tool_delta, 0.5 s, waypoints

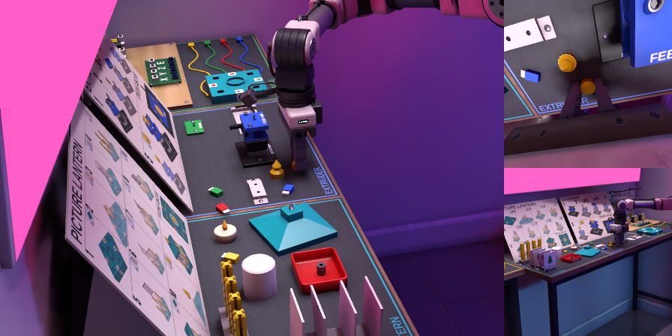R 37 747 1377, 0 100 0, -17 0 98, 24. Camera 763, -3 48 88, 100 7 0

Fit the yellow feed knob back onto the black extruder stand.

R516519423500500500476
